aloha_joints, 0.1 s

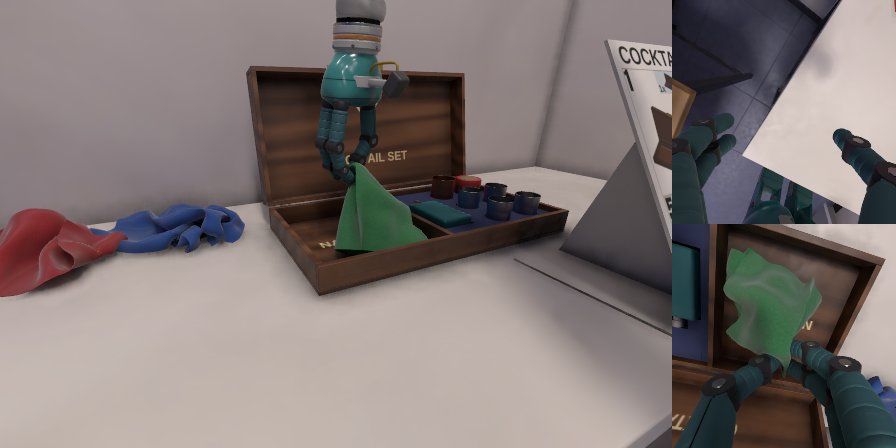R joints 108 53 -108 68 116 -68 -78, 597 -253 116, 8 2 -100, -29 96 0, 0, tips 0 -10 147, 12 7 147, -12 7 148. L joints 104 80 -90 110 -75 81 -12, 426 282 160, 0 1 -100, 49 -87 -1, 96, tips 0 57 146, 12 -56 146, -12 -56 147. Torso joints 482. Base. Head -26 22. Camera 192 -40 215, 84 -40 -37, -43 -90 0
[1.816, 1.403, -1.576, 1.925, -1.304, 1.419, -0.204, 0.76, 0.000, 0.057, 0.146, 0.012, -0.056, 0.146, -0.012, -0.056, 0.147, 1.885, 0.933, -1.891, 1.182, 2.027, -1.192, -1.358, 0.00, 0.000, -0.010, 0.147, 0.012, 0.007, 0.147, -0.012, 0.007, 0.148, 0.482, 0.000, 0.000, 0.000, -0.449, 0.381]

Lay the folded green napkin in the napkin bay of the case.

[1.816, 1.404, -1.576, 1.925, -1.304, 1.419, -0.204, 0.76, 0.000, 0.057, 0.145, 0.012, -0.056, 0.146, -0.012, -0.056, 0.147, 1.856, 0.906, -1.876, 1.163, 2.010, -1.163, -1.400, 0.00, 0.000, 0.019, 0.131, 0.012, -0.014, 0.137, -0.012, -0.015, 0.136, 0.482, 0.000, 0.000, 0.000, -0.448, 0.381]
